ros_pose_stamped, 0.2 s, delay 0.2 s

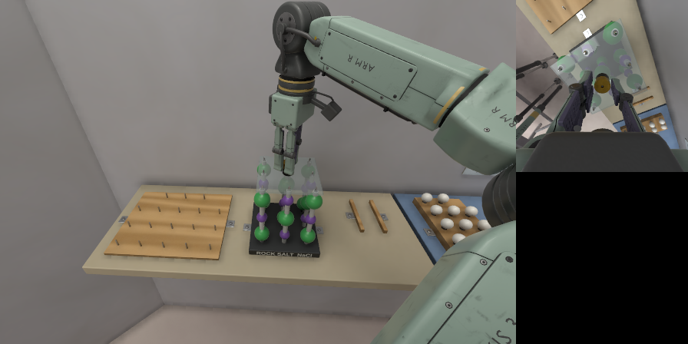R 683 -17 222, 0 0 -100, 88 -48 0, 31. Camera 243 8 501, 81 8 -58, 9 -100 0
pose: {position: {x: 0.6831, y: -0.0172, z: 0.2224}, orientation: {x: -0.859, y: -0.512, z: -0.002, w: 0.001}}
gripper: {position: 0.0308}

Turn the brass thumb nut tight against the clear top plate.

pose: {position: {x: 0.6832, y: -0.0172, z: 0.2226}, orientation: {x: -0.564, y: -0.826, z: -0.001, w: -0.001}}
gripper: {position: 0.0362}
